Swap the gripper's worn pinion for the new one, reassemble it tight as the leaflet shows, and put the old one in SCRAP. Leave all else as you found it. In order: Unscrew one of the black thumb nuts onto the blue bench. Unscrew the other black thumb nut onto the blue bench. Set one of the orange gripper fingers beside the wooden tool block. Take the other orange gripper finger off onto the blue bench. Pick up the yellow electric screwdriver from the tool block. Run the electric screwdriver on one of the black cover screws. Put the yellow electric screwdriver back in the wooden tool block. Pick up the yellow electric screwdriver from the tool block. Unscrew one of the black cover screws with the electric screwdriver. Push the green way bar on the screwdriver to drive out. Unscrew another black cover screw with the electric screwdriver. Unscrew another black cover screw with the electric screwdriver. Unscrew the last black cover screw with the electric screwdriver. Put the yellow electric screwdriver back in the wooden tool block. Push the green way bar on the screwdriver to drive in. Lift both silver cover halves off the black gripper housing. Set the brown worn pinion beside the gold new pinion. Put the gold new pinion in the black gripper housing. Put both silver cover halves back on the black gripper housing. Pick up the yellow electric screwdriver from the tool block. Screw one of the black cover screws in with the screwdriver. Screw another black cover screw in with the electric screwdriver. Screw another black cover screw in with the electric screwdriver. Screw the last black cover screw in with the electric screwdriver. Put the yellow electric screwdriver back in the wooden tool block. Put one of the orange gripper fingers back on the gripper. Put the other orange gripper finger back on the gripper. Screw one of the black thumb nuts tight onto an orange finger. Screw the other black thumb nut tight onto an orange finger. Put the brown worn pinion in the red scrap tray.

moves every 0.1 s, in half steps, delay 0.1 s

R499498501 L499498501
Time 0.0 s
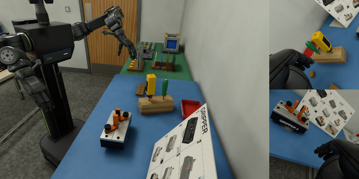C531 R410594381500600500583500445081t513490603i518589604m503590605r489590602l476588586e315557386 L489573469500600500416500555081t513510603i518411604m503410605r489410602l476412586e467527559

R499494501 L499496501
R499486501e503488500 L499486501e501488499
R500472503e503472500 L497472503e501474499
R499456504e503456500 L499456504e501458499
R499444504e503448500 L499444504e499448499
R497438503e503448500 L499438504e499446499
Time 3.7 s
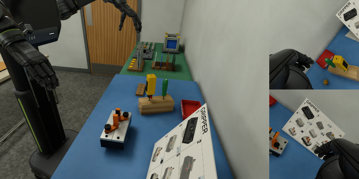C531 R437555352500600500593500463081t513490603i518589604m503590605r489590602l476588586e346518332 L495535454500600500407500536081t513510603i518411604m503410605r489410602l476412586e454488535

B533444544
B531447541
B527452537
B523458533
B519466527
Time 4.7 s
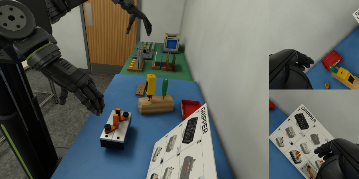C531 R469555328500600500599501483081t513490603i518589604m503590605r489590602l476588586e380518294 L505535440500600500401500517081t513510603i518411604m503410605r489410602l476412586e448488514

hold
hold
R501502496 L501500496
hold
hold
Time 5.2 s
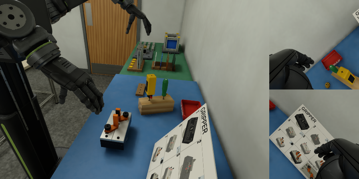C531 R468555328500600500599500483081t513490603i518589604m503590605r489590602l476588586e379518295 L504535441500600500401500517081t513510603i518411604m503410605r489410602l476412586e448488514

hold
hold
hold
hold
hold
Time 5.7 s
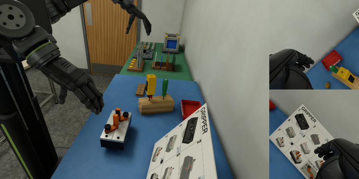C531 R468555329500600500599500483081t513490603i518589604m503590605r489590602l476588586e379518294 L504535441500600500401500517081t513510603i518411604m503410605r489410602l476412586e448488514

hold
R495500509506502500500
R494500519517504502500
R492502533531506504500
R491500546546510506500
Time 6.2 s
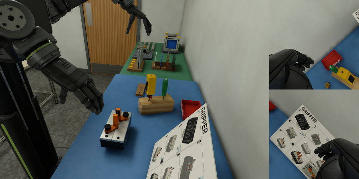C531 R468555330500600504598501482081t513490603i518589604m503590605r489590602l476588586e379518294 L504535441500600500401500517081t513510603i518411604m503410605r489410602l476412586e448488514

R488494559561516506500
R487486569576522508500
R489472576589530512500
R492454578602536518500
R499434574613542523500
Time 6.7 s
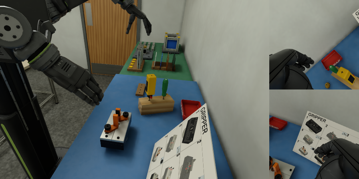C531 R466552346498583555594520472081t513490603i518589604m503590605r489590602l476588586e376519294 L504535441500600500401500517081t513510603i518411604m503410605r489410602l476412586e448488514

R507414562625550528500
R517396542635558534500
R526384513646564541500
R538376478653568548500
R547378438657570552500
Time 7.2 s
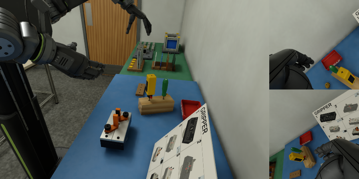C531 R469533357517513598575563478081t513490603i518589604m503590605r489590602l476588586e372519294 L505535441500600500401500517081t513510603i518411604m503410605r489410602l476412586e448488514

R554388400662572556500
R554406364665574555500
R547432336668576555500
R534462317666578554500
R516494313663576551500
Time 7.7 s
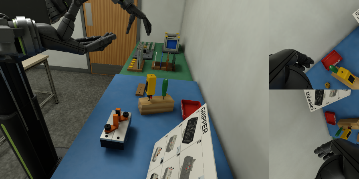C531 R482507333572439534546578542081t513490603i518589604m503590605r489590602l476588586e366519294 L504535441500600500401500517081t513510603i518411604m503410605r489410602l476412586e448488514

R496524320660574549500
R481552344657572549500
R470576374656570550500
R470596417657568552500
R478610467658566554500
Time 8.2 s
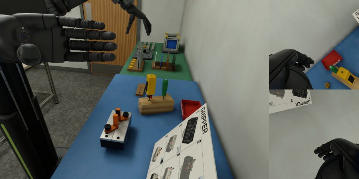C531 R483515292578495437563518576081t513490603i518589604m503590605r489590602l476588586e361517295 L504535441500600500401500517081t513510603i518411604m503410605r489410602l476412586e448488514

R495614517652562555500
R515610559639558554500
R526596585618550551500e605534502
R530578593595542547500e605540508
R522560589573534541500e591540512
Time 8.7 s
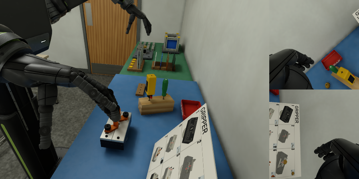C531 R481542295531586459592483535081t513490603i518589604m503590605r489590602l476588586e374520294 L504535441500600500401500517081t513510603i518411604m503410605r489410602l476412586e448488514

R514546577557528535500e576534514
R509532562543522527500e557530514
R504522544528516520500
R502512525515508510500
hold
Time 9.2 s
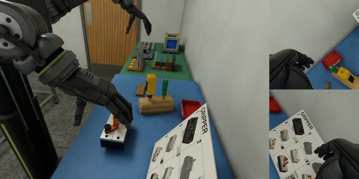C531 R484553312502600497599498511081t513490603i518589604m503590605r489590602l476588586e389527297 L504535441500600500401500517081t513510603i518411604m503410605r489410602l476412586e448488514

hold
R499498501500500500500
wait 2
R497498503
Lr500504501
Li501500500m501500500r500524499l501513505
Li502500500r501550481l504539502
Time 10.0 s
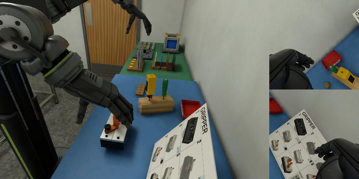C531 R485554314500600500600500509081t513490603i518589604m503590605r489590602l476588586e390528297 L505535441500600500401500517081t513510603i518411604m503410605r489413603l476413586e448488514

Lm502500500r502549459l506553481
Lr502528457l505539461
Lr501507473l502516466
Ll500500483
Lr500499497l500498495
